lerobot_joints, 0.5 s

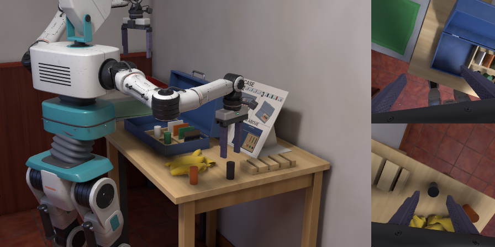R joints 102 120 -97 108 -94 95 -89, 206 -595 104, 0 1 -100, -98 20 0, 64. L joints 131 11 -113 63 -49 98 -133, 503 75 357, 0 0 -100, 0 -100 0, 128. Torso joints 395. Base. Camera -1256 -1378 744, 79 53 -31, 56 -83 0
{"right_j1.pos": 102.4, "right_j2.pos": 119.9, "right_j3.pos": -97.2, "right_j4.pos": 108.4, "right_j5.pos": -93.9, "right_j6.pos": 95.3, "right_j7.pos": -89.5, "right_grip.pos": 50, "left_j1.pos": 130.5, "left_j2.pos": 10.6, "left_j3.pos": -112.6, "left_j4.pos": 62.7, "left_j5.pos": -48.9, "left_j6.pos": 97.5, "left_j7.pos": -133.2, "left_grip.pos": 100, "t1.pos": 394.8, "forward.pos": 0.0, "left.pos": 0.0, "turn_left.pos": 0.0}

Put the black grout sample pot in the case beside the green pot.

{"right_j1.pos": 101.6, "right_j2.pos": 120.0, "right_j3.pos": -99.3, "right_j4.pos": 108.3, "right_j5.pos": -95.0, "right_j6.pos": 92.5, "right_j7.pos": -89.6, "right_grip.pos": 50, "left_j1.pos": 130.5, "left_j2.pos": 10.6, "left_j3.pos": -112.6, "left_j4.pos": 62.7, "left_j5.pos": -48.9, "left_j6.pos": 97.5, "left_j7.pos": -133.2, "left_grip.pos": 100, "t1.pos": 394.8, "forward.pos": 0.0, "left.pos": -0.1, "turn_left.pos": 0.0}
